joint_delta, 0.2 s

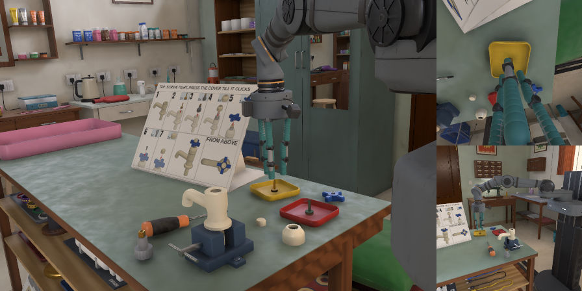R joints 12 16 75 40 -22 77 -78, 661 -273 61, -2 0 -100, 48 -88 -1, 32. Torso joints 810. Base. Camera 24 435 365, 75 -62 -24, -65 -76 -6

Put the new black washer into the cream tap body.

R501501503497504495499500
